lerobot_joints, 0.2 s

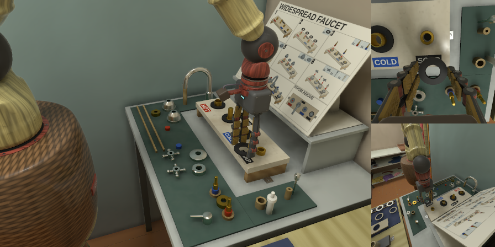R joints -2 26 30 87 0 38 -11, 620 24 109, -1 -1 -100, 23 -97 0, 54. Torso joints 253. Camera 398 -597 599, 8 83 -55, 100 -10 -1
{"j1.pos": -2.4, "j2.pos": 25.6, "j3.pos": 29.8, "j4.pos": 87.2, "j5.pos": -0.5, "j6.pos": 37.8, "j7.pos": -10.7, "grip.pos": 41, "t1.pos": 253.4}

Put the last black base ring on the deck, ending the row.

{"j1.pos": -3.8, "j2.pos": 30.8, "j3.pos": 27.5, "j4.pos": 80.8, "j5.pos": -0.2, "j6.pos": 40.8, "j7.pos": -9.6, "grip.pos": 38, "t1.pos": 253.4}
